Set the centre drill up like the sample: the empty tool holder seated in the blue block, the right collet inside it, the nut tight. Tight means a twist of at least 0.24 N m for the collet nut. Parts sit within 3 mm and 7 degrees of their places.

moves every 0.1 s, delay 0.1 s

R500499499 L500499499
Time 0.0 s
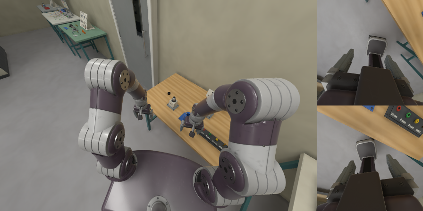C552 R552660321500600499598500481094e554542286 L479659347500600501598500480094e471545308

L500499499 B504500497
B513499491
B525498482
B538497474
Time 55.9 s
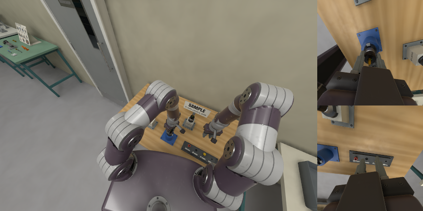C552 R587681320500600500598500481030e577558299 L526689335500600500594500535033e505569314

L499499499500556500500
L499500499500556500500
L499499499499556500500
L499499499499556499500
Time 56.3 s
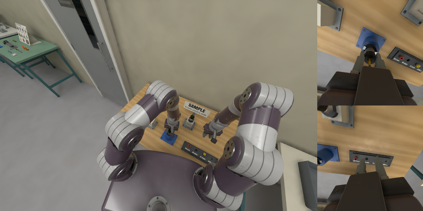C552 R587681320500600500598500481030e577558299 L526689335500600501593501463033e505569314

L499499499499556499500
L499500499500557500500
L499500498500557500500
L499500499499556500500
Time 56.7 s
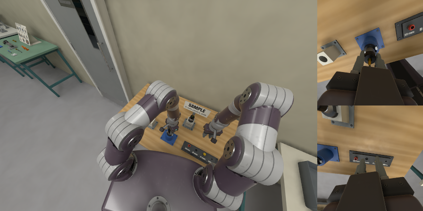C552 R587681320500600500598500481030e577558299 L526689335500600501536501407033e505569314

L499499499499556500500
L499500499499556499500
L499500499499557499500
L498500499499556500500
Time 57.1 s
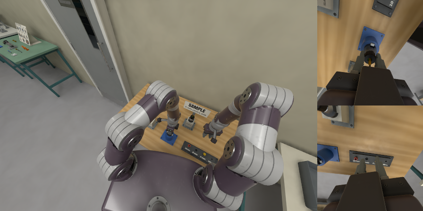C552 R587681321500600500598500481030e577558299 L526689335500600500454500411033e505569314

L498500499500556500500
L498500499500556500500
L498500499499555500500
L498499499499556500500
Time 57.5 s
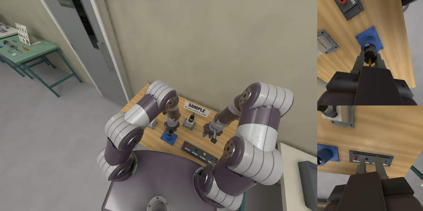C552 R587681321500600500598500481030e577558299 L526689335500600501404501474033e505569313

L498499499499555500500
L498499499500545500500
L499499499500534500514
L499499499500518500511
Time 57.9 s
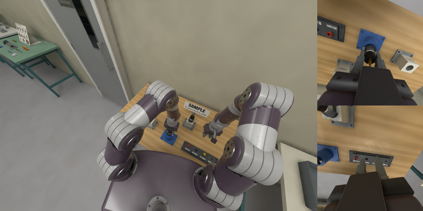C552 R587681320500600500598500481030e577558299 L526689335500600500413500549046e505569313

L499499500500506500500
hold
hold
hold
L499499499500476500500
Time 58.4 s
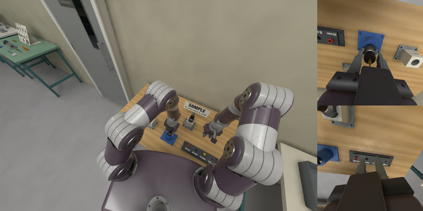C552 R587681320500600500598500481030e577558299 L526689335500600500416500554044e505569313

L499499499500453500500
L499499499500445500500
L499500499500444501500
L499500499501443501500
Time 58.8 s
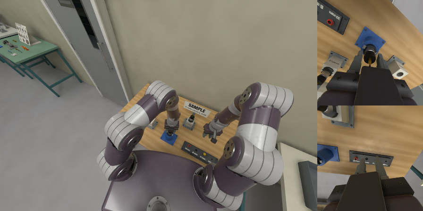C552 R587681320500600500598500481030e577558299 L526689335500600500400500503044e505569314

L500499499501444501500
L500499499500444500500
L499499500500444500500
L499499500500444501500
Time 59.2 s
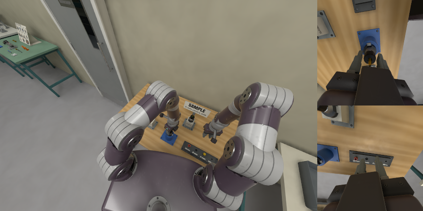C552 R587681320500600500598500481030e577558299 L526689335500600500431500428044e505569313

L499499499500444501500
L499500499501443500500
L499500499501444500500
L499499500500444501500
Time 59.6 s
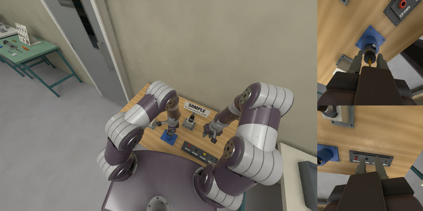C552 R587681320500600500598500481030e577558299 L526689335500600500508500400044e505569313

L499499500500444501500
L499499500501444500500
L499499499501444500500
L499499499500444500500
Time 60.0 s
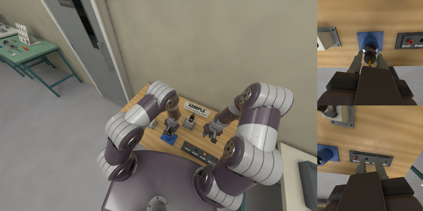C552 R587681320500600500598500481030e577558299 L526689335500600500585500447044e505569313

L499499499500444500500
L498499499500443500500
L498499499501444500500
L499500499501444501500
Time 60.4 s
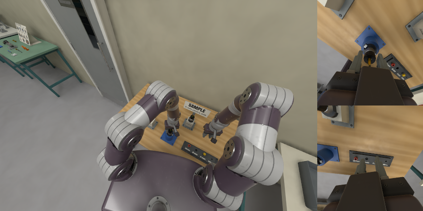C552 R587681320500600500598500481030e577558299 L526689335500600500599500517044e505569314

L499500499500444500500
L499499499500444500500
L499499499501445500500
L499499499501454501500
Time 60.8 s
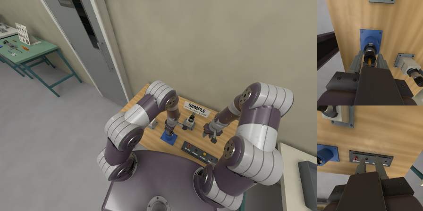C552 R587681320500600500598500481030e577558299 L526689335500600500554500584044e505569314

L499499499500465500500
L499499499500481500500
L499499499500494500500
hold
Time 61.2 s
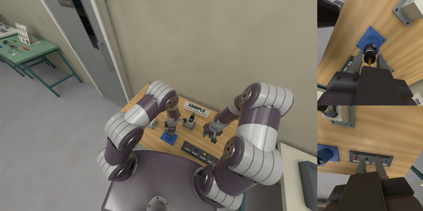C552 R587681320500600500598500481030e577558299 L526689335500600500505500600044e505569314

L499499499500500500460
L499500499500500500460
L499500499500500500467
hold
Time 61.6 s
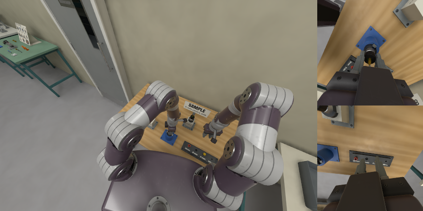C552 R587681320500600500598500481030e577558299 L526689335500600500504500600033e505569314

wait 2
L499500499500507500500
L499500500500517499500
L499500500500534499500
L499500500500548499500
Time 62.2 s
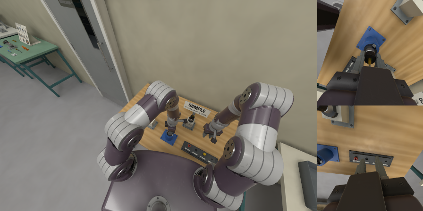C552 R587681320500600500598500481030e577558299 L526689335500600500515500599033e505569314

L499500500500554499500
L499500500500556499500
L499500499500557500500
L499500499500556500500
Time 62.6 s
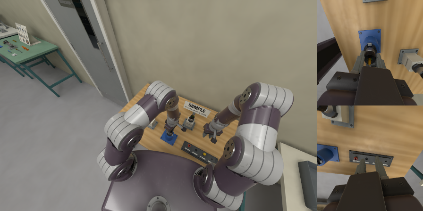C552 R587681321500600500598500481030e577558299 L526689335500600500580500561033e505569314

L499500499499556499500
L499500499499556499500
L499500499499555500500
L499500499500556500500
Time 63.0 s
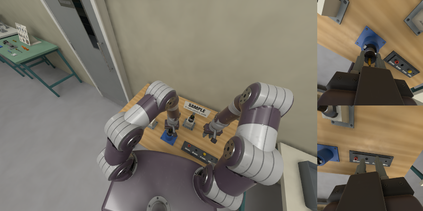C552 R587681320500600500598500481030e577558299 L526689335500600500598500482033e505569313

L499500499500556499500
L499500499499557499500
L499500499499556499500
L499500499500557499500
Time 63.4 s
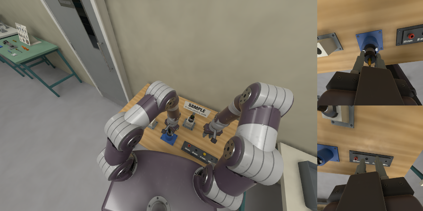C552 R587681320500600500598500481030e577558299 L526689335500600500553500415033e505569313

L499500499500556499500
L499500499500555500500
L499500499499555500500
L499500499499554500500
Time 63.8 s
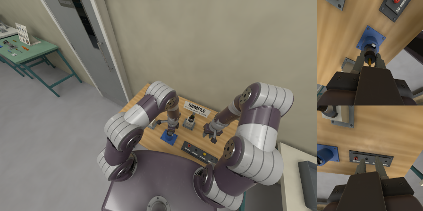C552 R587681321500600500598500481030e577558299 L526689335500600501463500407033e505569313

L498500499499546499500
L498500499500535499500
L499499499500530500500
L499499499500530500500
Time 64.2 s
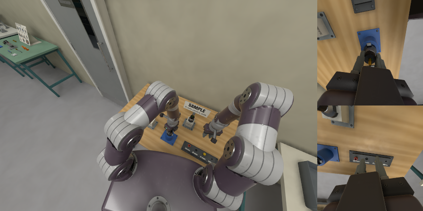C552 R587681321500600500598500481030e577558299 L526689335500600500420500441032e505569313

L499499499500530500500
L499500499500527500500
L499500499499518500500
hold
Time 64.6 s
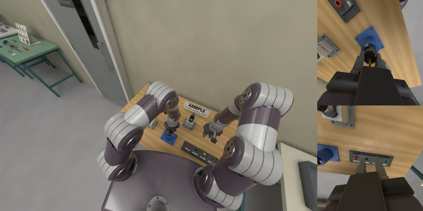C552 R587681320500600500598500481030e577558299 L526689335500600500403500478034e505569313

hold
hold
L499499499500510500500
L498499499500518500500
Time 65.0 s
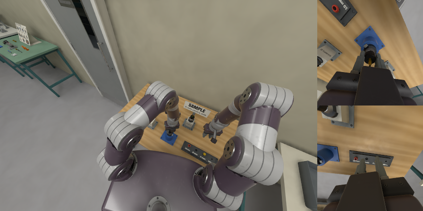C552 R587681321500600500598500481030e577558299 L526689335500600500401500485033e505569313

L499499499500514500500
L499499499500506500500
hold
hold
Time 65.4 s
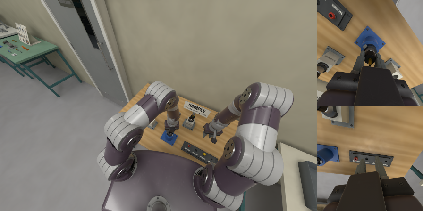C552 R587681320500600500598500481030e577558299 L526689335500600500400500500032e505569313

L499499499500502500528
hold
hold
hold
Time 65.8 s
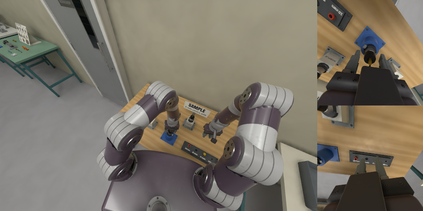C552 R587681320500600500598500481030e577558299 L526689335500600500400500501060e505569313

L499498499
L499491499
L498481500
L496468500
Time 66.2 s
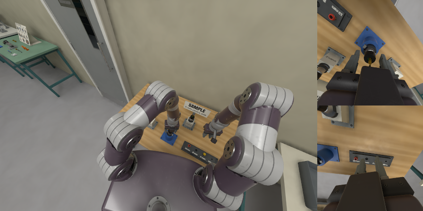C552 R587681320500600500598500481030e577558299 L526688335500600500400500502060e504568313

L493457500
L482457502
L472465505
L470474506
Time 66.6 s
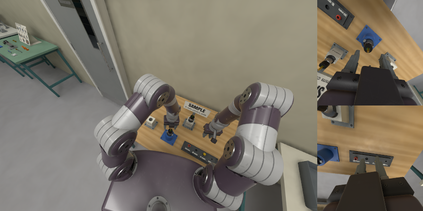C552 R587681320500600500598500481030e577558299 L522672335501600500400501502060e496556307

L474482505
L480488503
L484491501
L489493501
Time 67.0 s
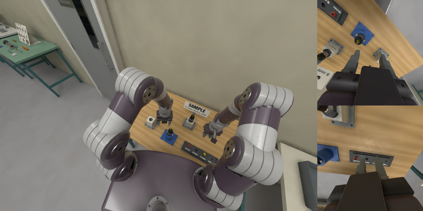C552 R587681321500600500598500481030e577558299 L512664338501600500400501502060e488550305

L493496500
hold
hold
hold
